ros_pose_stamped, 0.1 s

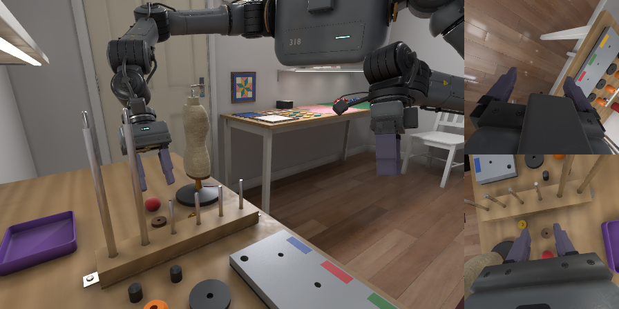R 577 -167 95, 19 48 -86, 93 -38 0, 46. L 329 224 122, 31 18 -93, 95 -10 30, 94. Base. Camera 860 217 297, -78 -54 -31, -56 83 -2
right_pose: {position: {x: 0.5765, y: -0.1665, z: 0.0954}, orientation: {x: -0.799, y: -0.538, z: -0.222, w: 0.152}}
right_gripper: {position: 0.0457}
left_pose: {position: {x: 0.3292, y: 0.2238, z: 0.1222}, orientation: {x: 0.720, y: 0.669, z: 0.177, w: 0.042}}
left_gripper: {position: 0.0940}
base: {forward: 0.0000, left: 0.0000, turn_left: 0.000}

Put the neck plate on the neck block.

right_pose: {position: {x: 0.5845, y: -0.1620, z: 0.0704}, orientation: {x: -0.800, y: -0.540, z: -0.217, w: 0.146}}
left_pose: {position: {x: 0.3292, y: 0.2236, z: 0.1225}, orientation: {x: 0.721, y: 0.669, z: 0.177, w: 0.042}}
